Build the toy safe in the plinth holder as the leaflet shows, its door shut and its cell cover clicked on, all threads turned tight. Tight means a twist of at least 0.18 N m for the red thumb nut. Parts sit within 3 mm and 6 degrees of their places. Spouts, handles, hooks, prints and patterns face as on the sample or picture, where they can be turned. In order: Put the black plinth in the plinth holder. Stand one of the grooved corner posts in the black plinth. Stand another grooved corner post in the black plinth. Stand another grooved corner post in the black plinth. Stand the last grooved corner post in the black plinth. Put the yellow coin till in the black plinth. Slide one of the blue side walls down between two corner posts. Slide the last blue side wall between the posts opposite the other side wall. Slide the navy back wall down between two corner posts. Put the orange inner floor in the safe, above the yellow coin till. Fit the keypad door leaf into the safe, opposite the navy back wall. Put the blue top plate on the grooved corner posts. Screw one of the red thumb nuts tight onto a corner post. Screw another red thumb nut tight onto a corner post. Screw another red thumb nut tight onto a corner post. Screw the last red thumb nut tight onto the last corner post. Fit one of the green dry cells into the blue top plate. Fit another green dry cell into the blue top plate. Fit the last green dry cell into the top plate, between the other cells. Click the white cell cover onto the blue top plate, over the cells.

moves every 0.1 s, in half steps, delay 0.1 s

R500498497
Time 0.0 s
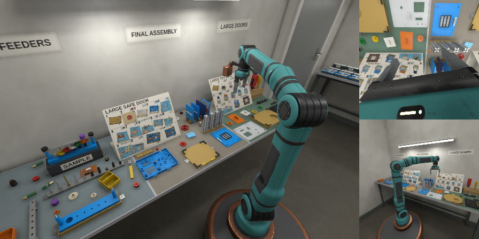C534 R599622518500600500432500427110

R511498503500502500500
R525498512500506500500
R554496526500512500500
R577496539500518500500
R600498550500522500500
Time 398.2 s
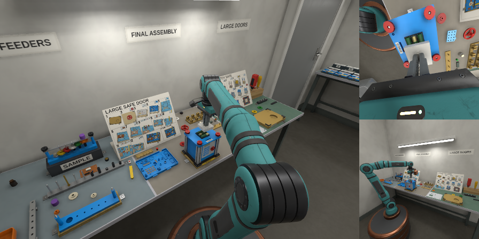C534 R535641442500600500447500585005

R494512491
hold
hold
hold
hold
hold
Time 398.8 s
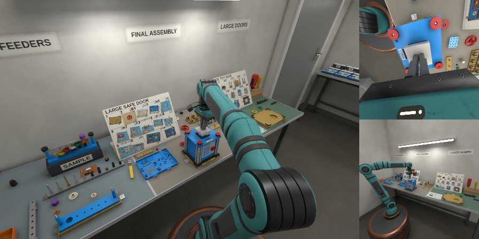C534 R533643441500600500446500584005

hold
hold
R503500500
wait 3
R500504497
R500510497
R501514499
R501514499
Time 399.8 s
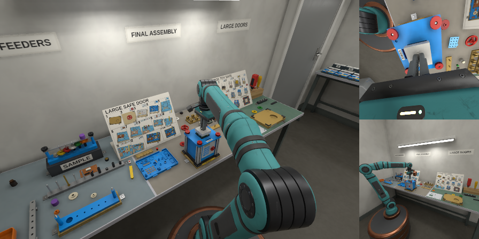C534 R533644441500600500446500584005

R501512499
R501510499
R501510499
R501510499
hold
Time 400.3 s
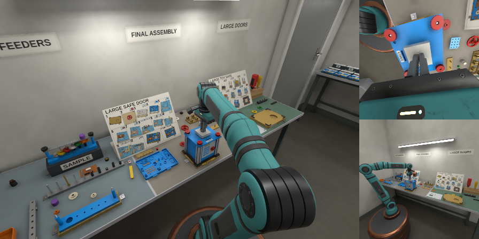C534 R533648441500600500446500584005

hold
hold
hold
R501506499
R501514499
R501522499
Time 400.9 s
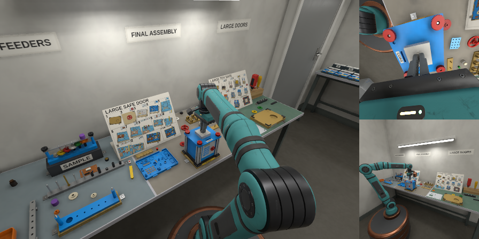C534 R533649441500600500446500584005

R501528499
R501528499500500500500
R501528499
hold
hold
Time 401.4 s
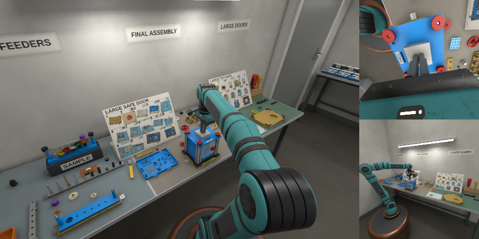C534 R533649441500600500446500584005

R501520499
R501512499
R501504499
R501498499
R501496499
hold
hold
R501496499500500500513
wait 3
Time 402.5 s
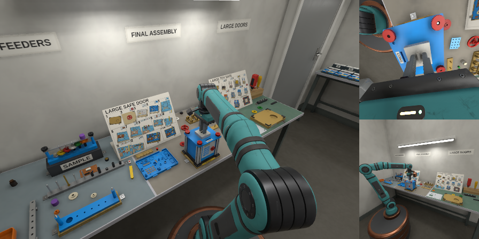C534 R533649441500600500446500584018

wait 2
R501482499
R501466499500500500540
R501446496500500500540
R501432493500500500536
R503424483
R503422472
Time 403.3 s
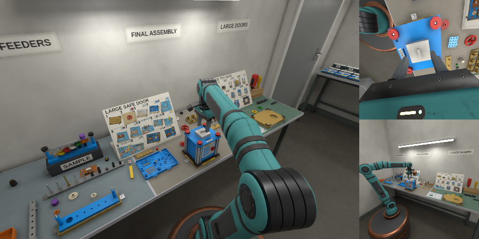C534 R533641441500600500446500584060

R506426455
R506432443
R509446444
R507460453
R505476470
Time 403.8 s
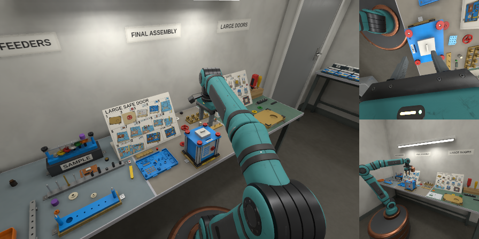C534 R534626431500600500446500584060

hold
hold
hold
hold
hold
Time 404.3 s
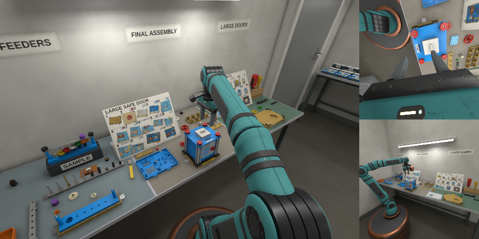C534 R535624429500600500446500584060

hold
hold
hold
hold
hold
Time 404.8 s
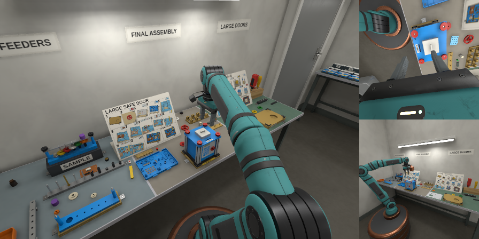C534 R535624429500600500446500584060

done
